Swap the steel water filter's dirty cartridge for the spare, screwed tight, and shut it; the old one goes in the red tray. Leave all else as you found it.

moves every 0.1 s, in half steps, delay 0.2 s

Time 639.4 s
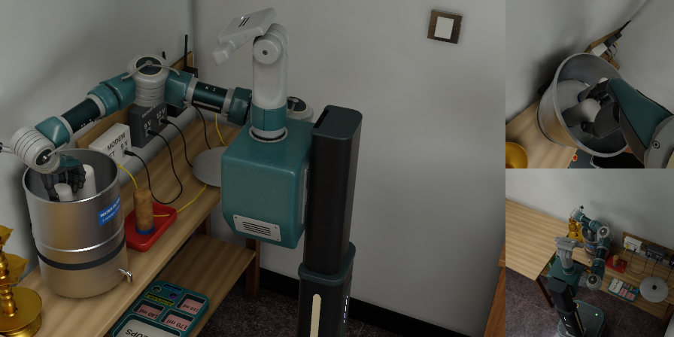C534 R391762609500600501527499596041t510520624i522575625m504577625r488570622l472572610e443704639

hold
hold
R500500503500516500500t514535488i498480495e497496486
R500500503500528500500
R500500503500524500500e497498483
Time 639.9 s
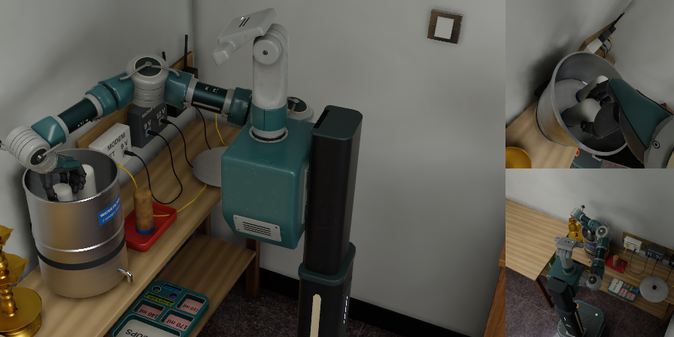C534 R391762609500600500532500595041t511520624i522575625m504576625r488570622l472572610e443703637

R501500501t517535488
R503500500500506500500
Rt519536488
R503500500500508500500
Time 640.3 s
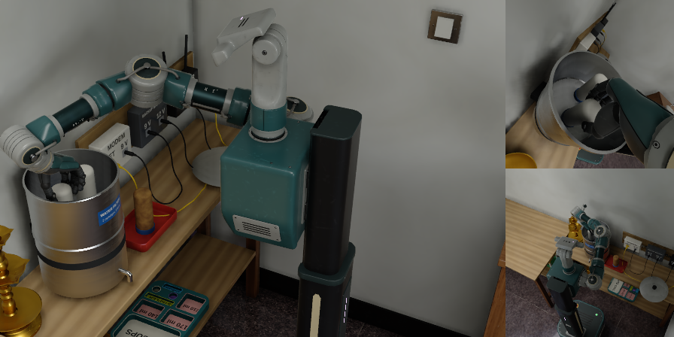C534 R390762609500600501542499591041t509520624i522575625m504577625r488570622l472572610e443702635

R503500500500518500500t520536488m499488497e499500487
R503500503500530500500e496498479
R504500501500526500500t521536487
hold
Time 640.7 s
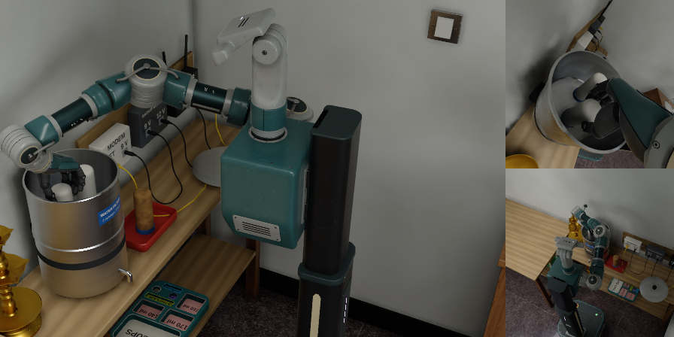C534 R390762609500600501550499587041t509520624i523574625m504577625r488570622l472572610e443701633

R507500496t507532489m501487497r500496499
Rt493523493i499482495m501484496r501492498l500499500
Rt490513496i500486497m502489498r500496499l500497500
Rt489505500i500493499m501495499r500502500l500501500
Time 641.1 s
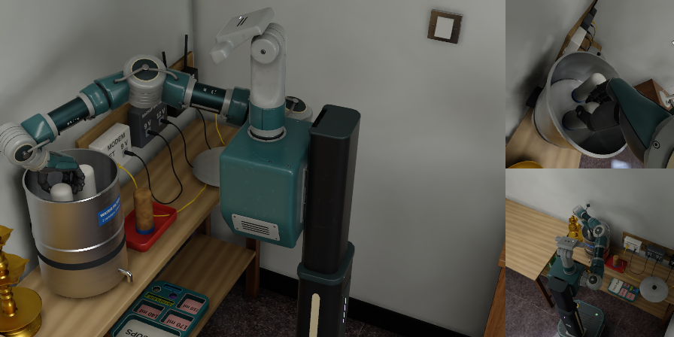C534 R390762611500600501556499583015t534540619i520567624m503572625r488568621l472572610e443702633

Rt488488504i500506501m501504500r500506500l500508500
Rt486474505i500514501m501509500r500513500l501511500
Rt485470504i500515500m501510500r500512500l501509499
Rt483471502r500509500l500507499
Rt485486499i500504500m500503500
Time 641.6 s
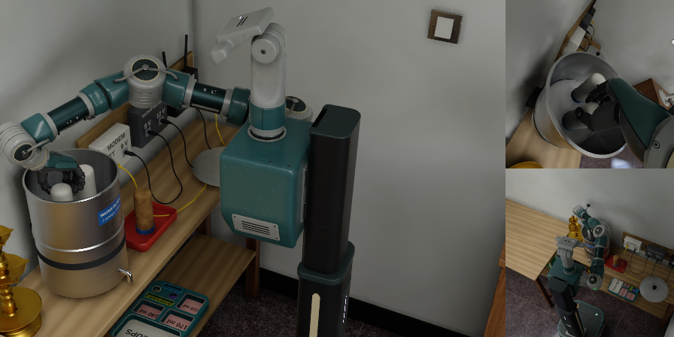C534 R390762610500600501556499583038t529524623i521576626m504578625r488577621l472580610e443702633

Rt494499500l500502500
Rt499505500i500499500
R503496500
R503488500
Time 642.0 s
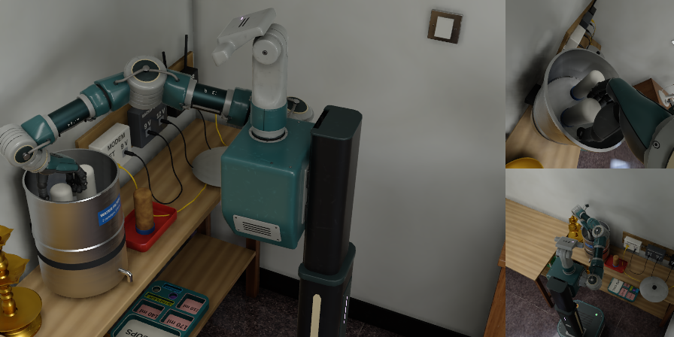C534 R391762609500600501555499583061t513507624i521583625m504583625r488583621l472585609e443702632

R503468500e506472489
R503450500e513454485
R512430513500498500500e520440500
R525426532500494500500e526438527
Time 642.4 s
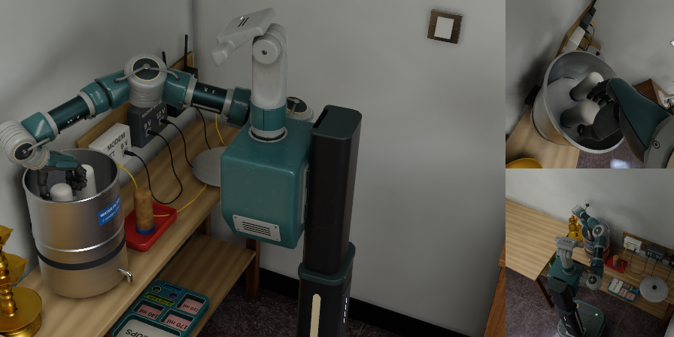C534 R391758609500600500555499583057t514510624i521582625m504583625r488583621l473585609e444696631

R543446559500490500500e533450571
R558474577500486500500e542456596
R566490589500484500500e553454599
R570496590500484500500e560458595
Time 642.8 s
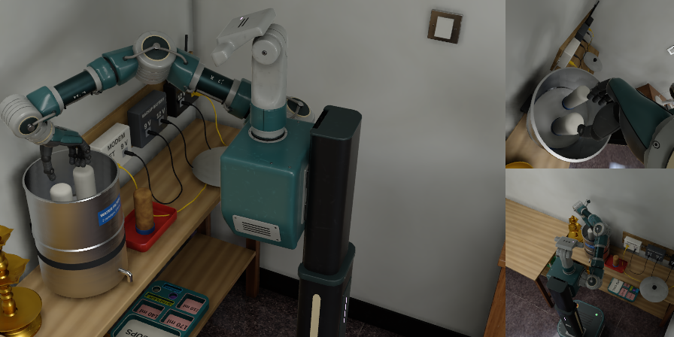C534 R397746618500600500551500586057t514510624i521582625m504583625r488583621l473585609e452684644

R569498589500484500500e562468590
R568500588501486499500e566472583
R568504588501486499500e571480579
R568508588501484499500e573490579
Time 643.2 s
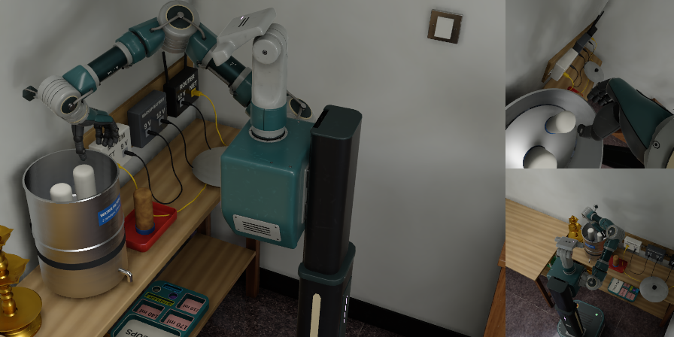C534 R411745637499600500540500591057t514510624i521582625m504583625r488583621l473585609e466676663

R568514588500484500500e575502581
R566520586500486500500e578510578
R565526585501486499500e579518574
R563528583501484499500e584524569
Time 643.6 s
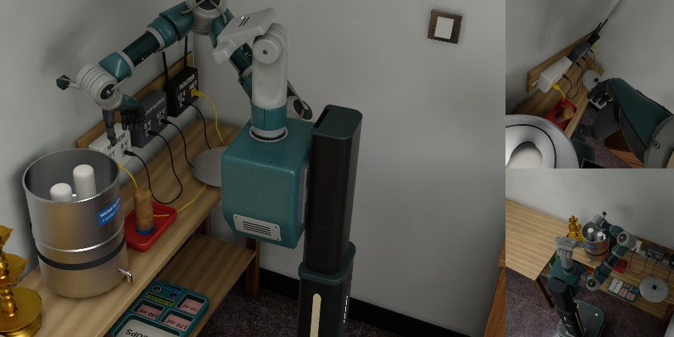C534 R425747656499600500530500595057t514510624i521582625m504583625r488583621l473585609e482676680

R565528585501484499500e591530565
R565528585500486500500e598536561
R565528585500486500500
R565528585500486500500e608566557
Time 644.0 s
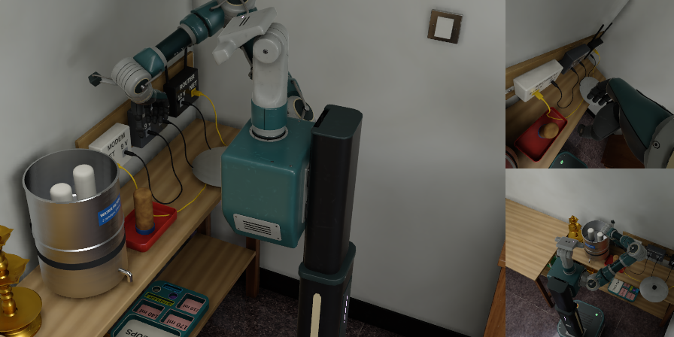C534 R439754674500600500519500598057t514510624i521582625m504583625r488583621l473585609e501681694

R565530585503486500500e612586553
R565530585503486500500e622608546
R566530583501486499500e624620531
R568528585501486499500e626618512
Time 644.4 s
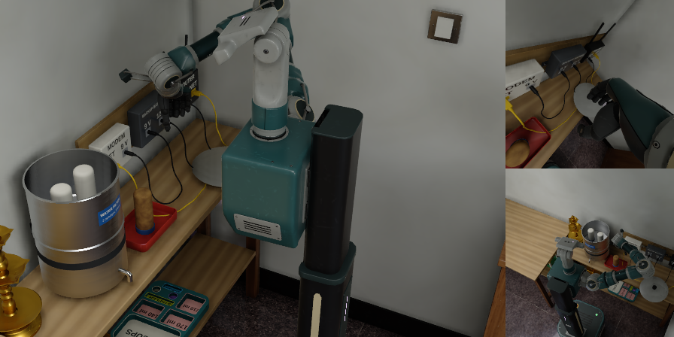C534 R452760693500600500508500600057t514510624i521582625m504583625r488583621l473585609e525698705

R566528586503486500500e620608495
R566530586501486501500e615594478
R565538582500486500500e604580469
R561548578501486499500
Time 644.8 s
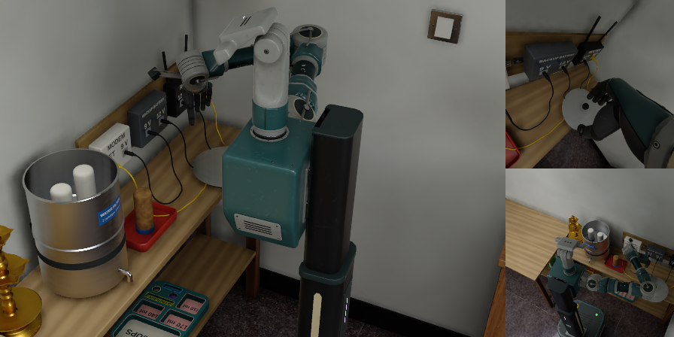C534 R466766711500600500498500600057t514510624i521582625m504583625r488583621l473585609e550721704

R555564569503488500500
R547578560501490501500
R537590547501490501500e539510477
R530598537501492501500e524486488
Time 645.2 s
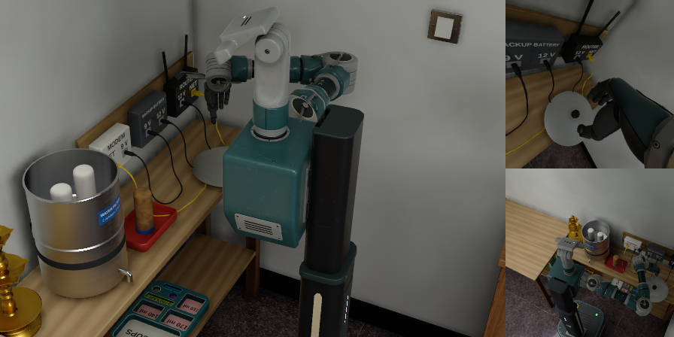C534 R478778727500600500488500599057t514510624i521582625m504583625r488583621l473585609e566732697

R526598530500494500500e507476499
R522592526500496500500e493474507
R512574516500496500500e487480510
R506552506e484490510
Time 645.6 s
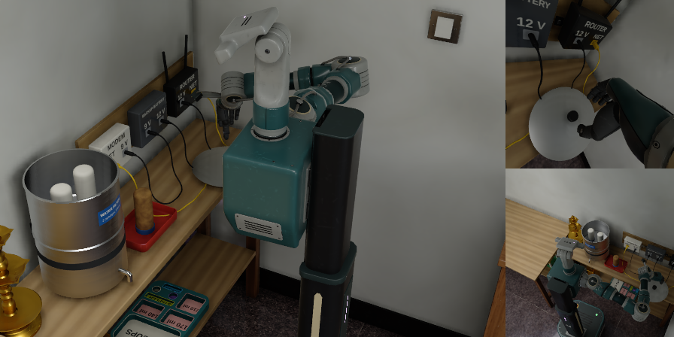C534 R484798735500600500483500599057t514510624i521582625m504583625r488583621l473585609e568728696

R503526500e491496505
Re499498501
hold
hold
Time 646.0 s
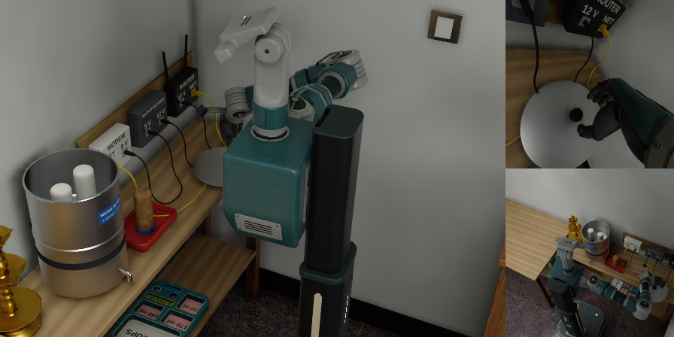C534 R486808737500600500482500598057t514510624i521582625m504583625r488583621l473585609e566726698

hold
hold
hold
R497496497
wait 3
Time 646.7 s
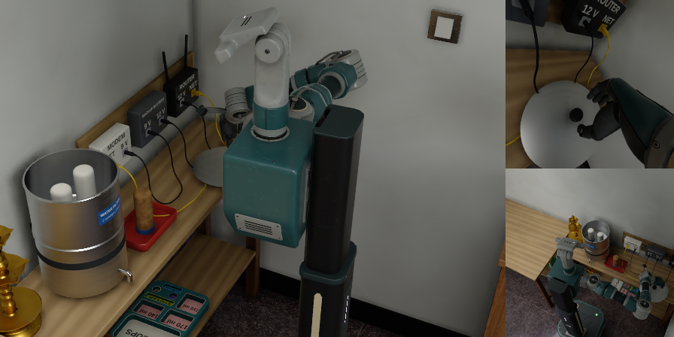C534 R485808737500600500482500598057t514510624i521582625m504583625r488583621l473585609e566726698

R500518497t501503500i500499500r500498500l500498500
R499538496t501511500i500495500m500498500
R499552496t501503500i500499500m500499500e469488519
R499554496t501510500i500494500m500496500e463490519
R499550493t500496500i500501500m500499500e464496515
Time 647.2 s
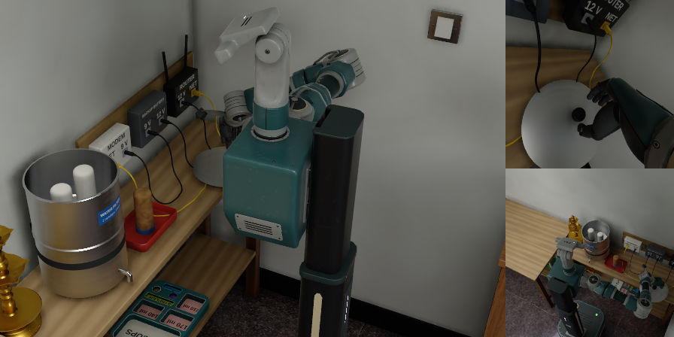C534 R485811737500600500482500598052t515514624i521580625m504583625r488582621l473583609e564726699

R499538496m500499500
R500520497
R500506497
hold
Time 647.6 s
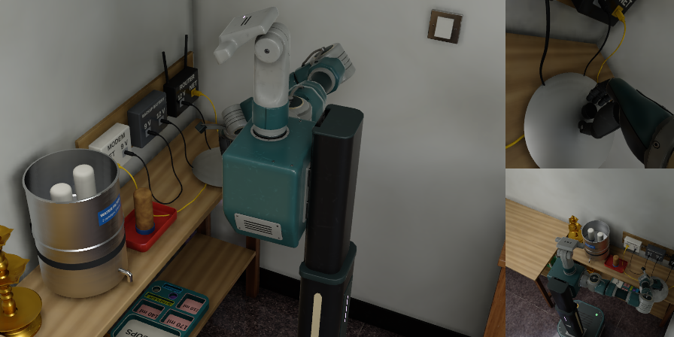C534 R484822737500600500482500598050t515515624i521579625m504580625r488581621l473583609e556725702

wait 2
Rt500503500i500497500m500497500r500497500l500497500
Rt500508500i500492500m500492500r500492500l500491500
Rt500512500i500488500m500488500r500488500l500488500
Rt500511500i500488500m500488500r500488500l500488500
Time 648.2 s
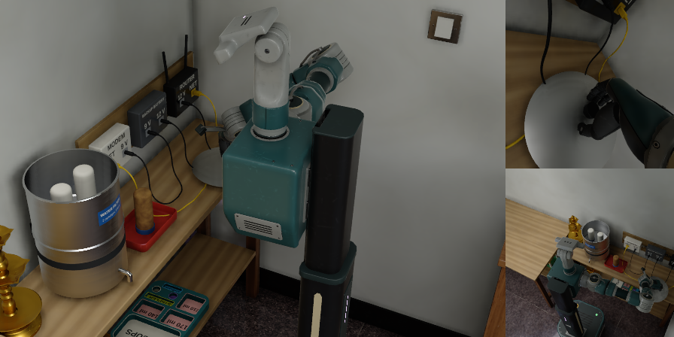C534 R484823737500600500482500598049t515515624i521578625m504579625r488579621l473581609e556725702

Rt500509500i500490500m500490500r500489500l500495500
Rt500507500i500495500m500501500r500495500l500495500
Rt500503499i500498499m500498499r500495500l500495500
Rt501515495i500493497m500495497
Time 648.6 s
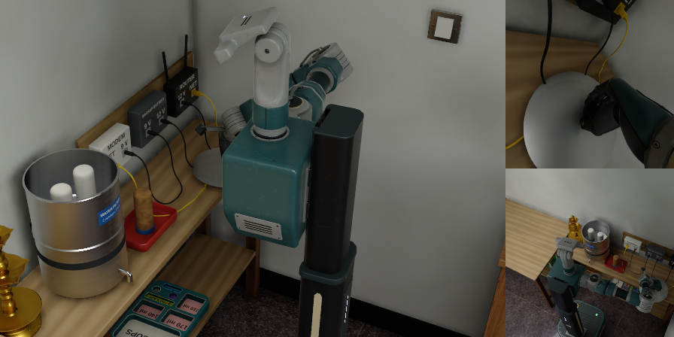C534 R484823737500600500482500598025t515525624i521565626m504567626r488565622l472569609e556725702

Rt502525490i499486495m500490496
Rt502519494i500490497m500493498
R501492499i500489497m501492498r500498500l500498500
R501474499
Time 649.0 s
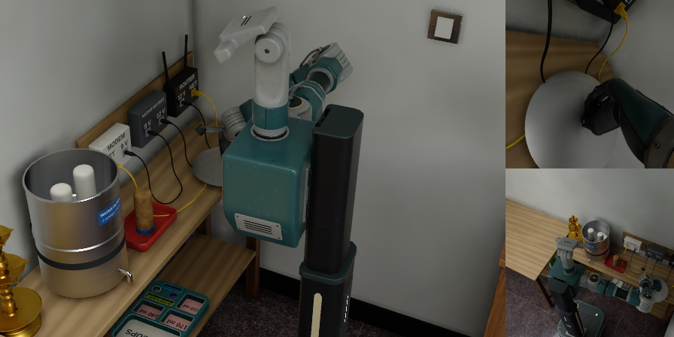C534 R484823737500600500482500598018t516532622i521563624m503566624r488561622l472564609e556725702

R500448497t501516495i499489497m501491498r500498500l500498500
R497422494t501517495
R495406489501498501500t501519494
R488396481501496501500t501522492i499488496m500490497
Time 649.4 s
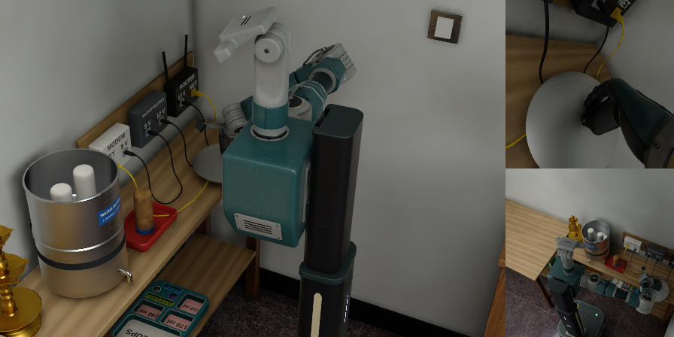C534 R484816736500600500482500598017t516531623i522561624m504565625r488560622l472562609e561724700

R483392477500494500500t502524491i499487496
R481390474499494499500t502526490i499485495m501488496r500497500l500498500
R479390473500494500500t501524491i499486495
R475394466500494500500t501522492i499488496m501490497e501506499
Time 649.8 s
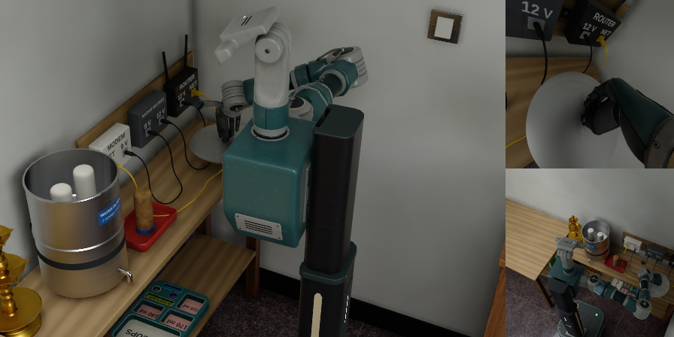C534 R482794733500600500479499598016t516531623i522561625m503565625r487560622l472561609e568724697

R471400458500492500500t501520494i498490497m501491498e493510504
R461408448500488500500t501518494i498491497m500492498
R455418438500486500500t500516495i499492497
R446432427500484500500t500514496i499493498m501493498
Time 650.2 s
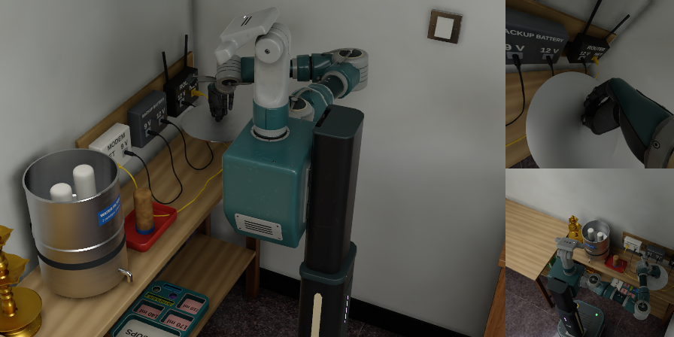C534 R476773726499600500474499596016t516531623i521560625m504564625r487558622l472559609e566725698

R442444420500482500500t499512497i499494498m501494498
R439452417500482500500t499511497
R439456414500482500500t499511497i499495498
R438460413500480500500t500511497
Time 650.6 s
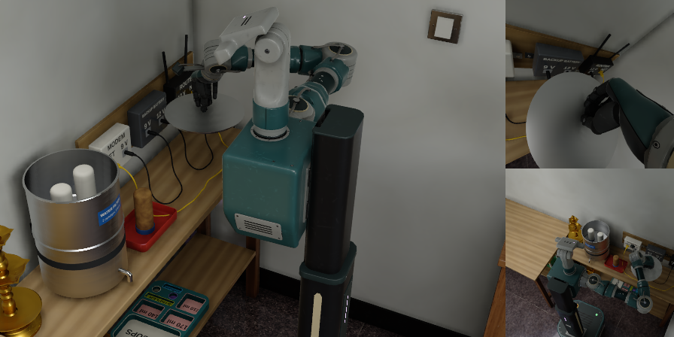C534 R465760711499600501462499593017t516530624i521560625m504564625r487558622l472559609e554722703

R438460413500480500500t500512497
R438460413499480499500t500513496
R438460413499480501500t500514496i500494499e412464507
R438462413499482501500i500494498
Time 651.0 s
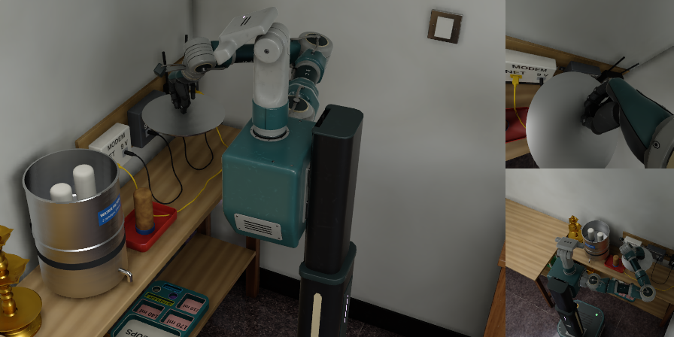C534 R452751693500600501450499586017t516530624i521560625m504564625r487558622l472559609e536717707

R439462411500482500500
R438468410500480500500i499494498
R435472410500480500500
R435478410499480501500
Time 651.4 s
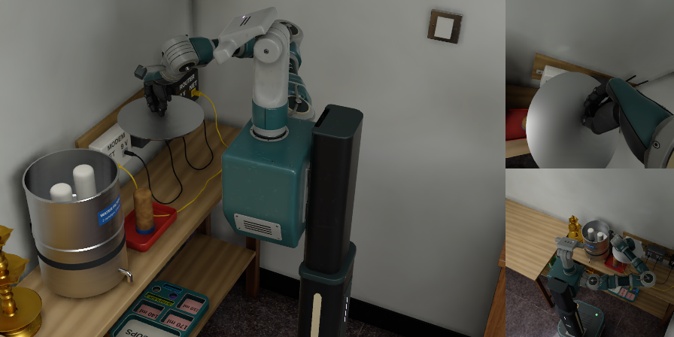C534 R439744675500600501438499579017t516530624i521560625m504564625r487558622l472559609e515709707

R437484408499480501500e410474470
R437490408500480500500e412478466
R435494407500480500500e412482460
R435498407499478501500e417484455
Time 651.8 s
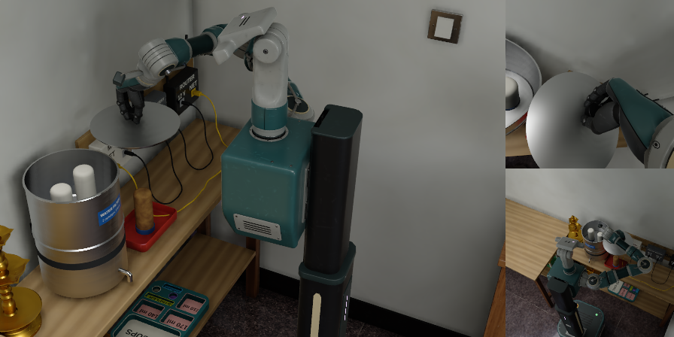C534 R425740657500600500427500569017t516530624i521560625m504564625r487558622l472559609e495703700

R435498407499478501500t499513497i499495499r500499499
R437498408500480500500
R437498408500480500500
R437498411500480503500t499511497m501495499
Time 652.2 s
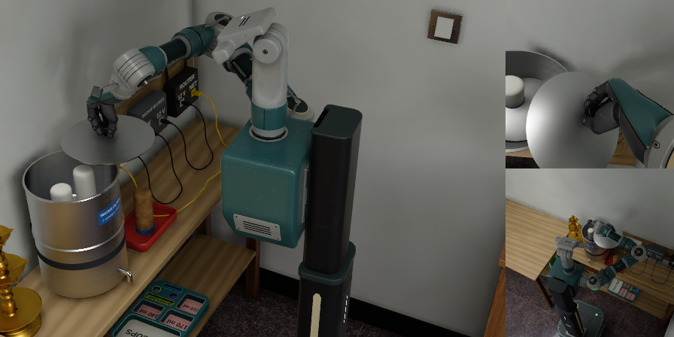C534 R411740638500600500418500557017t516530624i521560625m504564625r487558622l472559609e477700690

R444498418500482503500t499509497i500497499r501498499
R461508443499488501500t499507498i500498499m501496499
R479516467500494500500t499506498
R493514487t499507498
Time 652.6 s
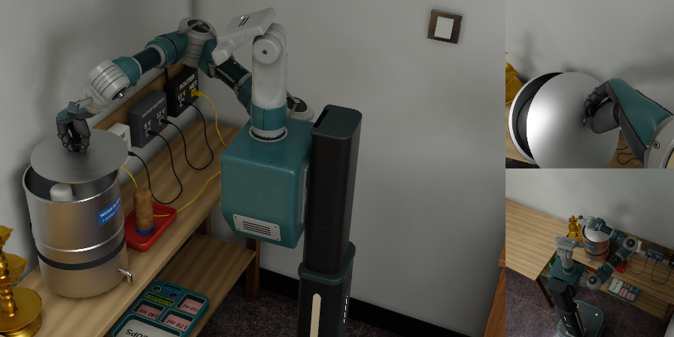C534 R398740620500600500411500545018t515529624i521560625m504564625r487558622l472559609e464700678

R499504493500498503500t499510497i499497499m500496499r500499500
Rt500513496i499496499
R501498499500500500500
Rt500513496m500495499r500498499
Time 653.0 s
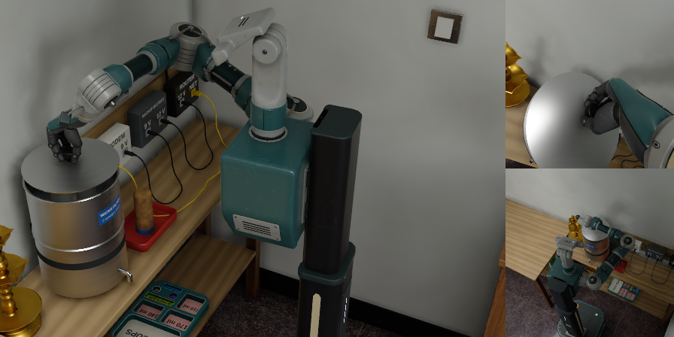C534 R396743618499600500410499543018t515529624i521560625m504564625r488558622l472559609e463701678

R501500496i500495499
R502510493i500495498
R502520490
R500522492t500511497
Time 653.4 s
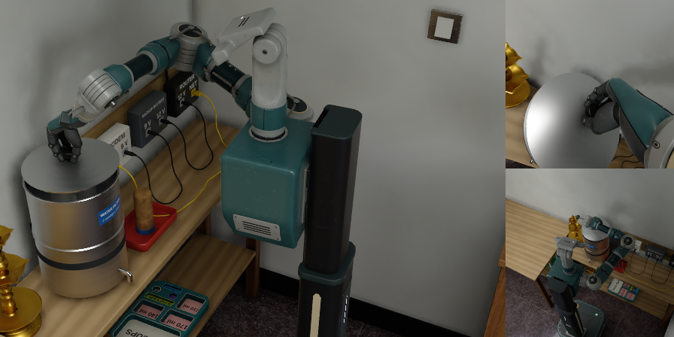C534 R396743618500600500410500544017t515530624i521561625m504564625r487558622l472559609e463701677

R500518494
R501516496t500513497i499495499
R501514496t500514496i499494498
hold
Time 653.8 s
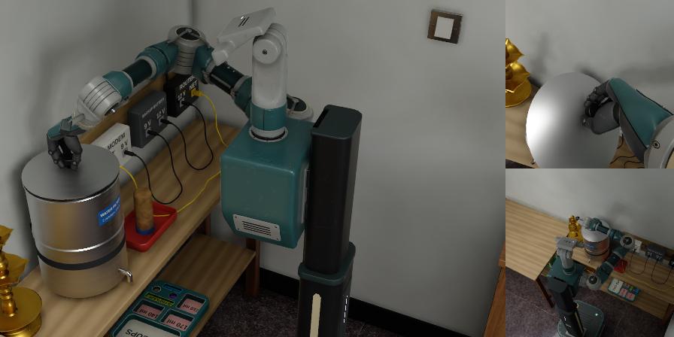C534 R396747617500600500410500544017t515530624i521560625m504564625r487557622l472559609e462703677

Rt499513496
Rt499512497i500495499
hold
R501502499t499509497i500496499m500496499
R501502499500498500500t500503499i500499499m500499499r500499500
R503500497500494500500t500499500i500501500m500501500r500501500l500501500
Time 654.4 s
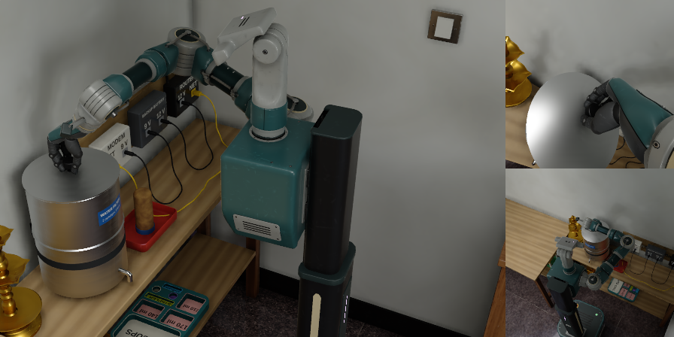C534 R396749617499600500410500544017t515530624i521560625m504564625r487557622l472559609e462704677

R501498496501492499500t500499500i500502500m500502500r500502500l500502500
R500498497503494500500t500498500i499502500m500502500r500503500l500503500
R500494497501496501500t499498500i499503500m500503500r500503500l500503500
R501488499t499494500i500508500m500506500r500507500l500507500
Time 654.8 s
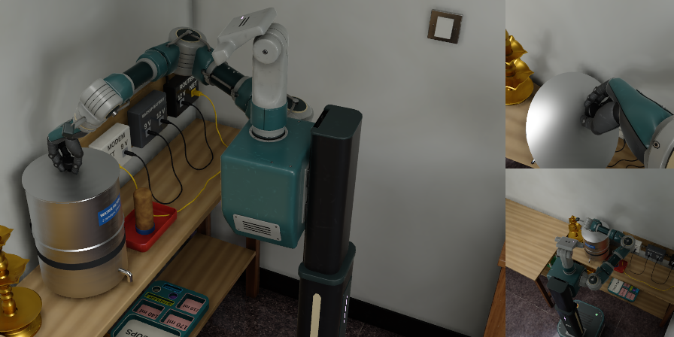C534 R396749616500600500408500540020t516528624i521562625m504565625r487559622l472561609e462704678

R501472499t499487500i500515500m500512500r501513500l500512501
R503454497t499481499i500517500m501517499r501518500l500519500
R507438496t500482500i500518501m501518500r500521500l499522500
R517428497i500513500m500512500r500516500l501514499
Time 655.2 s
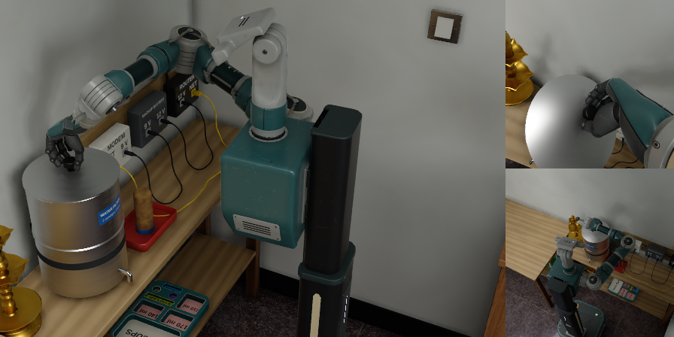C534 R396743617499600500408499539047t515516624i521576625m504578625r488573622l472575610e463701678

R538426499m500505500r500510500
R561436500l501503499
R578448500
R586456500
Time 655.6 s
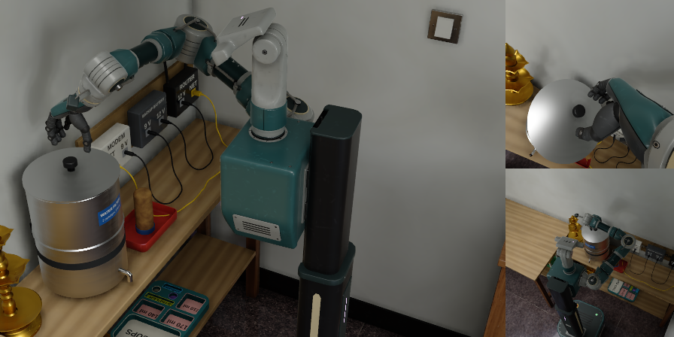C534 R403729617499600500408499539070t515504624i521589625m504589625r488589622l473586610e467694679

R586462500
R578468500
R559476498e535470513
R540484498e535464508
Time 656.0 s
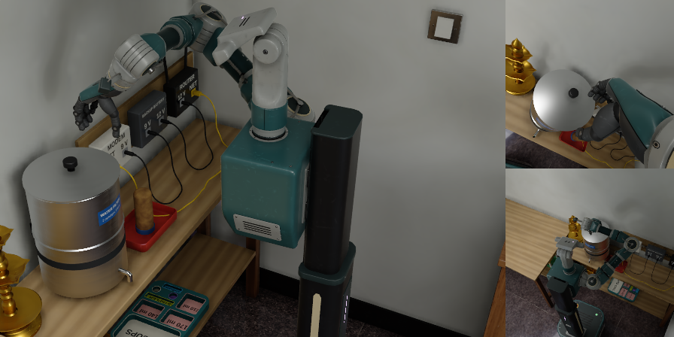C534 R420721617499600500408499539070t515504624i521589625m504589625r488589622l472592608e475689683

R521490496e523476503
R509496497
hold
hold
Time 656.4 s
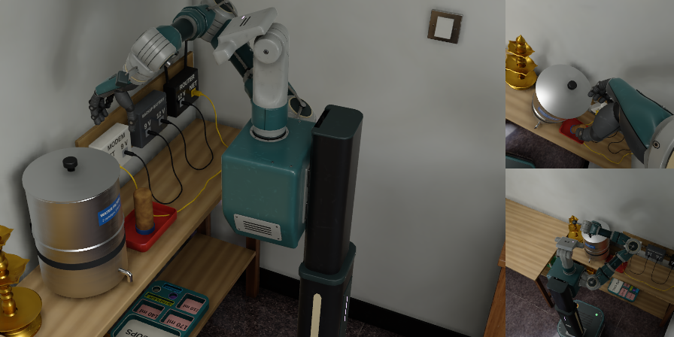C534 R426719617499600500408499539070t515504624i521589625m504589625r488589622l472592608e479684684

hold
hold
R501500496
R503500494
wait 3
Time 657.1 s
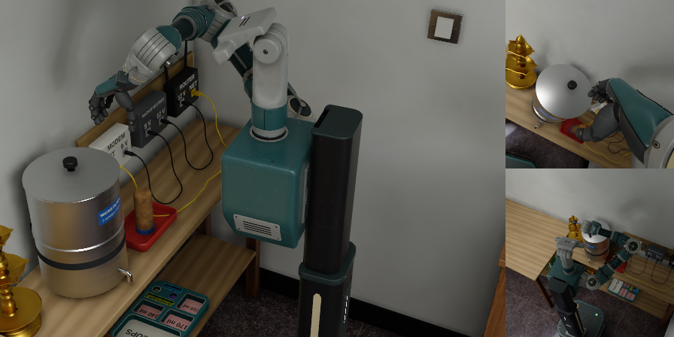C534 R426719617499600500408499539070t515504624i521589625m504589625r488589622l472592608e479684684

hold
hold
hold
hold
